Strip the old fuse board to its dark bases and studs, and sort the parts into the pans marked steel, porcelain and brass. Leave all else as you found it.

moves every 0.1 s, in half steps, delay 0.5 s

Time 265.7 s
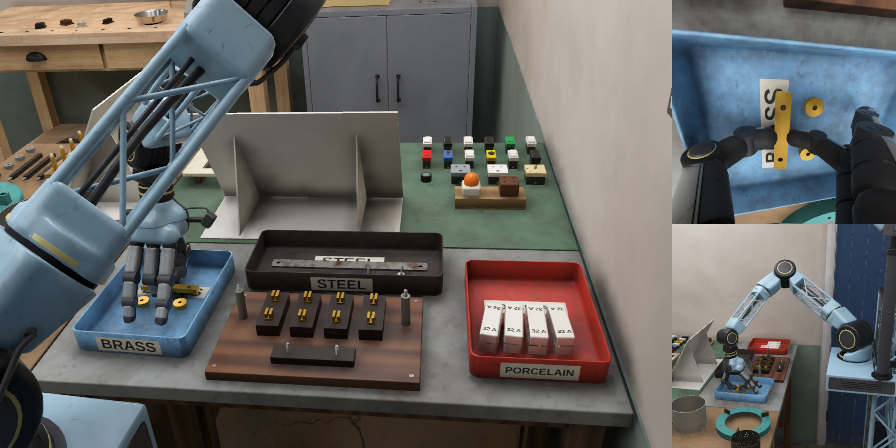C530 R413672496497598482481482403010t500480657i530601675m500513660r470596676e478536438

R500498500t500507497i500503498m500488494
Rt500499500i500499500m500499500r500501500
Ri500497502m500501500r500501500
Rt500499500i500499501
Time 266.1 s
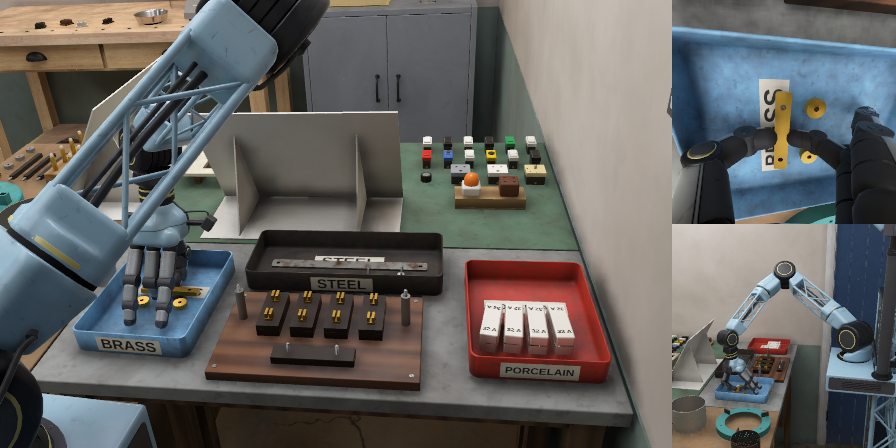C530 R413673496497598483481482403010t500480657i530601675m500513660r470596676e478537438

Rt500498500i500499501m500502500
Rt500497500i500504497m500505500r500506497
R500496500t500494500i500510493m500509500r500515491
R500474500t500492500i500512492m500511500r500521487
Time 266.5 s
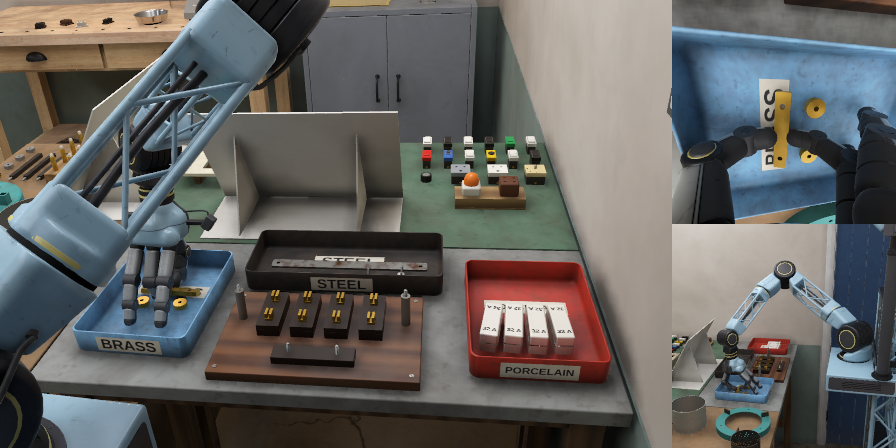C530 R413673496497598483481482403011t500479658i530602674m500514660r470597676e478537438

R500448500t500494500i500520486m500508500r500520487
R500418500t500498500i500516488r500514489
R500404498i500508493r500508493
R500412500i500505496r500505496
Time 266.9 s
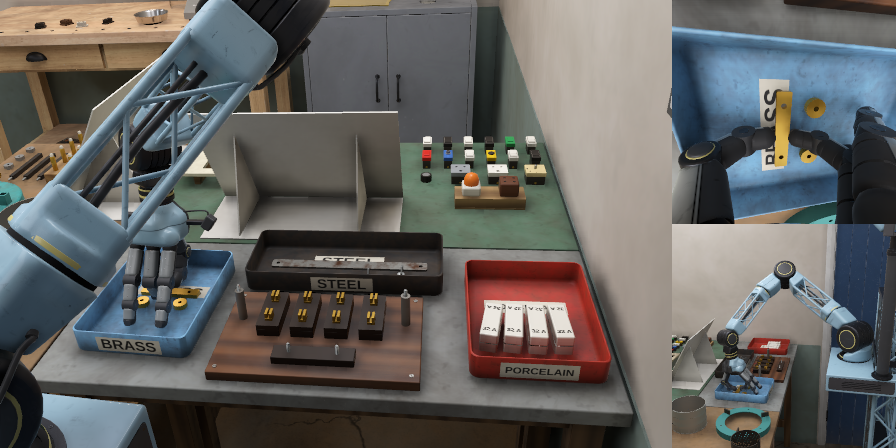C530 R413673496497598483481482403018t500476658i530602674m500518660r470602674e478537438

R500436498i500505496
R500468500i500505496
Ri500505495
Ri500503497
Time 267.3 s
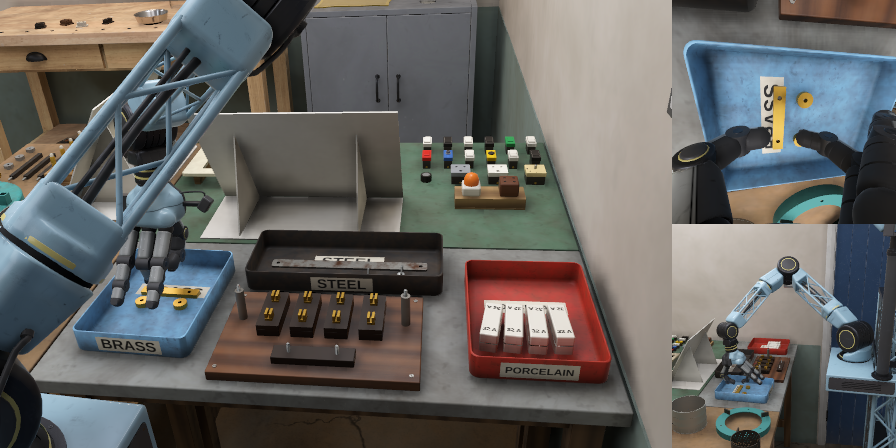C530 R413658497497599483481483403031t500472657i530618662m500526660r470619662e477528432

hold
hold
Rt500497503m500503502
Rt500484514m500516512
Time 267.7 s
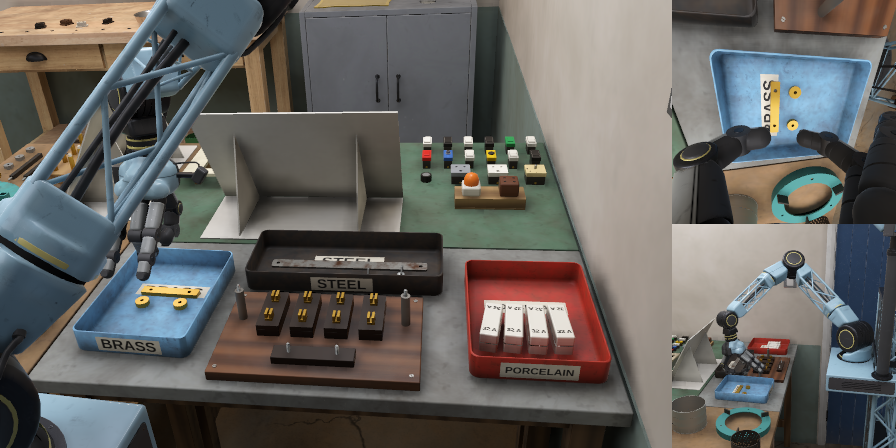C530 R413649496497598483481483403030t500472657i530622660m500526660r470624658e476523428

Rt500464521m500540520
Rt500445517m500550517
Rt500450507m500544507
Rt500468499m500530498
Rt500484496
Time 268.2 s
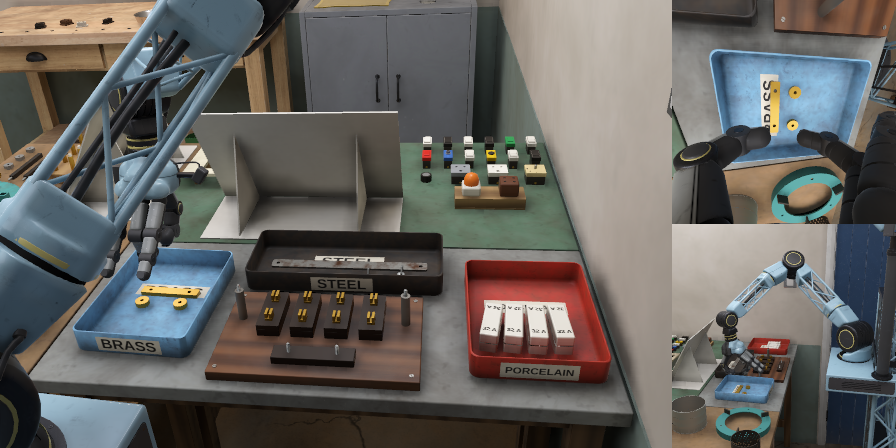C530 R413650496497598483481482403038t500469661i530621660m500530664r470624657e476523428

hold
hold
R508492498502518500500t500502499m500496500e508492486
R518484494502538500500t500506499m500492500
